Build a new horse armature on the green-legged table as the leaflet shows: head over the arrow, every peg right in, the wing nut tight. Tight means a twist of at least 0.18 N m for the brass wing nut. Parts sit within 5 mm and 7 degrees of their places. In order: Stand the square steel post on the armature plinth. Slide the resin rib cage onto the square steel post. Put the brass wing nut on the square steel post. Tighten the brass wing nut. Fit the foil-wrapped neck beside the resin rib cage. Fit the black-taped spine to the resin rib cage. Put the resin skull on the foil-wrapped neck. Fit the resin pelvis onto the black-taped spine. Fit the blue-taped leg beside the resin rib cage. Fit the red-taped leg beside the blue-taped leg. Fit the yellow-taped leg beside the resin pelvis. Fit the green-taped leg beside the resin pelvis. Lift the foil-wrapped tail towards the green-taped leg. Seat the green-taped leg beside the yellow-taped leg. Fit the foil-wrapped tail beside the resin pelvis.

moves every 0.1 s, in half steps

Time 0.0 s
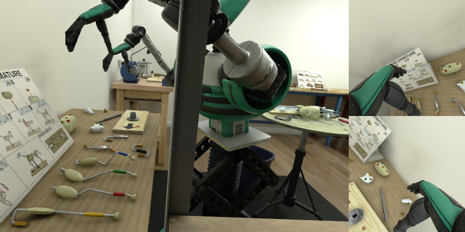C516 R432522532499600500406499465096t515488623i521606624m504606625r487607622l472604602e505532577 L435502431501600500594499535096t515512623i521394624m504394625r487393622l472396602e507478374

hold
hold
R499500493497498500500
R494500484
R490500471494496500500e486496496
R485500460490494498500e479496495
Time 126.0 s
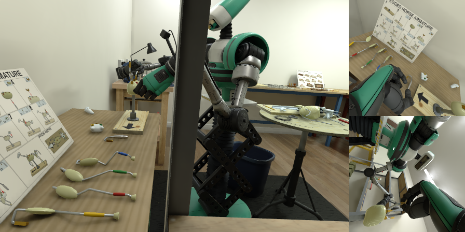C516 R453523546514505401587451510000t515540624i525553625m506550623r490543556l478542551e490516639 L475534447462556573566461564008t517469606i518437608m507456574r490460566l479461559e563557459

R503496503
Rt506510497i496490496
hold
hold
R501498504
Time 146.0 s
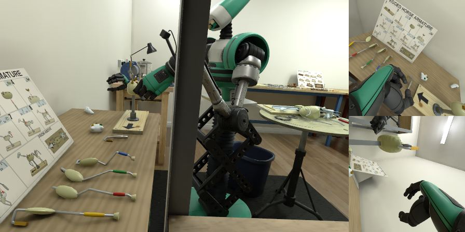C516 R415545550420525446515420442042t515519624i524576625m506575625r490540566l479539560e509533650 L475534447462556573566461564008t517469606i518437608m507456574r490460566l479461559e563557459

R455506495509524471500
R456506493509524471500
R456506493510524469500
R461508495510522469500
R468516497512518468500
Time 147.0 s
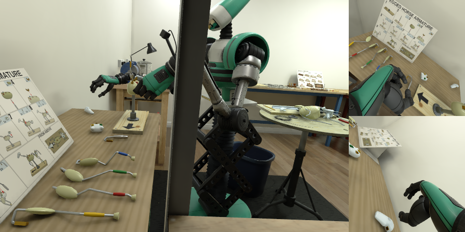C516 R399556548439576477457444429042t515519624i524576625m506575625r490540566l479539560e508551626 L475534448462556573566461564008t517469606i518437608m507456574r490460566l479461559e563557459

R480532496515506465500
R480534496515506465500
R482534498513506464500
R482534498513506464500
R483532499513504467500
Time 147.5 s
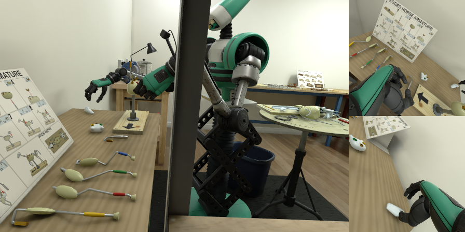C516 R395565547465593490439469427042t515519624i524576625m506575625r490540566l479539560e497546617 L475534448462556573566461564008t517469606i518437608m507456574r490460566l479461559e563557459

R483528499512504471500
R489522499510504478500
R493514501506502486500
R499508501503500492500
hold
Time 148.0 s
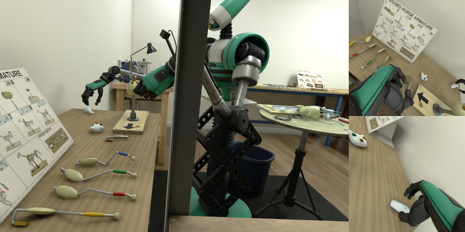C516 R393569547480598496434484426042t515519624i524576625m506575625r490540566l479539560e491540609 L475534447462556573566461564008t517469606i518437608m507456574r490460566l479461559e563557459

hold
hold
R501508504
R498516504500502503500
R496528504
R494534503
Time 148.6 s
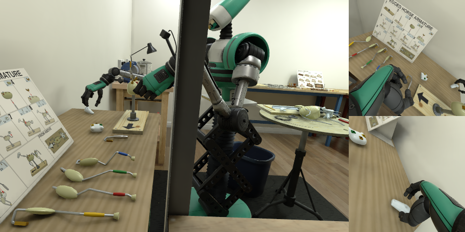C516 R392572547479598496434483427042t515519624i524576625m506575625r490540566l479539560e491540609 L475534447462556573566461564008t517469606i518437608m507456574r490460566l479461559e563557459

R494536503
R497532503
R497526503
R499520501
R499514501
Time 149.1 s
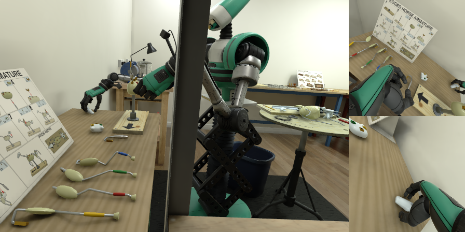C516 R390579547479598496434483427042t515519624i524576625m506575625r490540566l479539560e491541607 L475534447462556573566461564008t517469606i518437608m507456574r490460566l479461559e563557459

R500508503
R501508504
hold
Rt500503500i500498500m500497500
Rt500505500i500496500m500495500
Rm500495500
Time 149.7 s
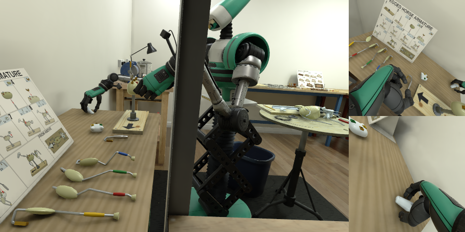C516 R390579547479598496434483427039t515519624i524574625m506573625r490540566l479539560e491541606 L475534448462556573566462564008t517469606i518437608m507456574r490460566l479461559e563557459

Ri500496500m500495500
Rt500504500i500496500m500495500
Rm500495500
Rt501504500i500496500m500495500
Rt501504500i500496500m500495500
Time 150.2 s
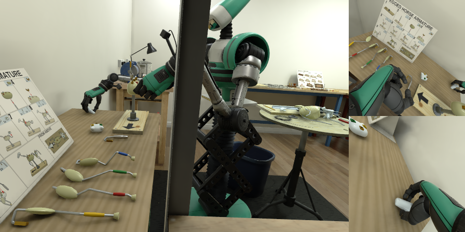C516 R390579547479598496434483427028t514524624i524568625m506565625r490540566l479539560e491541606 L475534448462556573566461564008t517469606i518437608m507456574r490460566l479461559e563557459

Rt501504500m500495500
Rt501500500i500496500m500500499
Ri500496500m500501499
hold
Ri500496500
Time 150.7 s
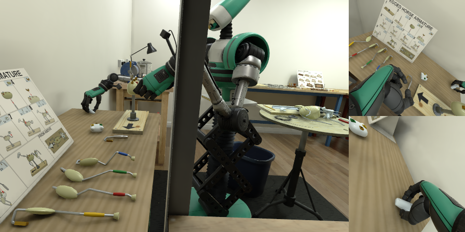C516 R390579547479598496434483427025t514524624i524563625m506565625r490540566l479539560e491541606 L475534447462556573566461564008t517469606i518437608m507456574r490460566l479461559e563557459

Ri500496500
Ri500496500
Rt501504500i499500500m500499500
Rt501509499i499498499m500497499r500500498l500501498
Rt502514497i499496498m500495498r500500497l501500497
Ri499495498m500495498
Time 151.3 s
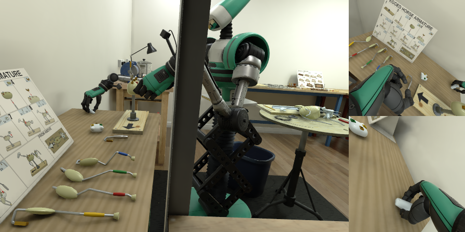C516 R390580547479598496434483427022t514526624i523561625m506564625r490540564l479539558e491541606 L475534448462556573566462564008t517469606i518437608m507456574r490460566l479461559e563557459

Rt502513497i499493498m500493498r500500497l501501497
Rr500500497l501501497
hold
Rr500500497l500500498
hold
R503504503r500501497l500500498
R501500501
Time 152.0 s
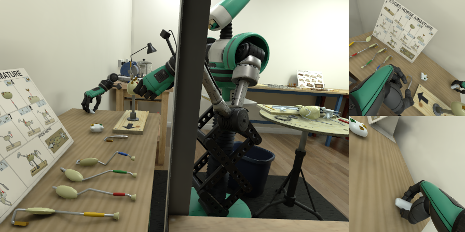C516 R390580547479598496434483427021t515526624i523561625m507563625r490540559l479540553e491541606 L475534447462556573566461564008t517469606i518437608m507456574r490460566l479461559e563557459

R501488501
R503470500t501510497i499494498m499495498r499501498l500501499
R506448495498502504500t500509499i500495499m499496499
R512430487500502508500
R523420474499502511500t500509498r500501499l500501499
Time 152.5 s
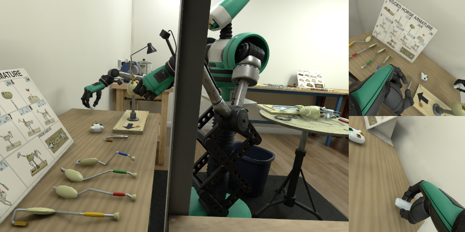C516 R391570545476597496434481427021t515526625i524560626m506563625r490542556l479541552e491540608 L475534447462556573566461564008t517469606i518437608m507456574r490460566l479461559e563557459

R530414462499504514500t501510497
R537412451498506518500t501511497i499495498m500495498r500501499
R540410446499506520500t501513497i499494498
R541412444499506520500m500494498
R541410444500506521500
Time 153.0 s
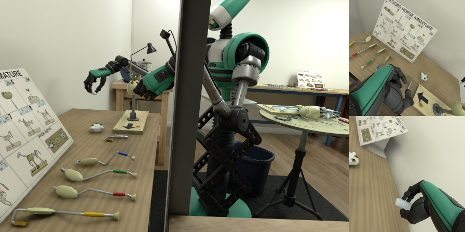C516 R399548533461592497434470431021t515526624i524560625m506563625r490543556l478542551e492542607 L475534447462556573566461564008t517469606i518437608m507456574r490460566l479461559e563557459

R540410446499506523500
R540410446497504521500
R541412447499504520500
R541412447500506521500t501511497i499495498m500495498
R541412444500506521500t500509498i499496498m500496498e479464452
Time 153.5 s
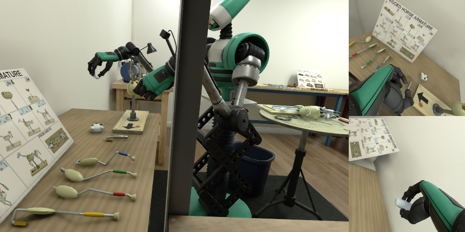C516 R408524519445583499438458434021t515526624i524560625m506563625r490543556l478542551e490540598 L475534448462556573566461564008t517469606i518437608m507456574r490460566l479461559e563557459

R540412446497506521500e470450460
R541412447497506521500e464434468
R541414447499506523500i499496499e462424467
R543416446500504524500e473432455
R546428440499504525500e489452440
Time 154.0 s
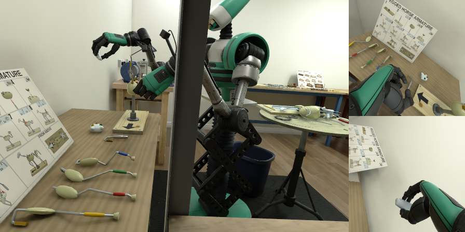C516 R418502504429571502444446438021t515526624i524561625m506563625r490543556l478542551e482525592 L475534448462556573566461564008t517469606i518437608m507456574r490460566l479461559e563557459

R555442432498502528500
R562456426497500532500
R567470422498498537500
R568478420496498538500
R572488428496498538500e518490439
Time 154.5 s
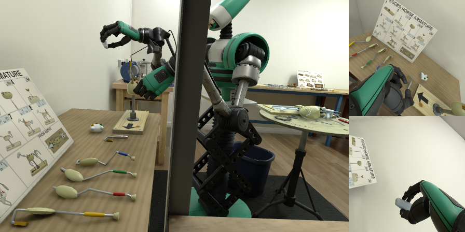C516 R432490485412548501461431439021t515526624i524560625m506563625r490543556l478542551e484522578 L475534447462556573566461564008t517469606i518437608m507456574r490460566l479461559e563557459

R573504443496498538500e511484455
R573526467495500539500e506490476
R573546491493500541500e509510489
R570560507492500536500t501511497i499495498e514528495
R564566512493502531500t501513497i499494498m500495498e517532495
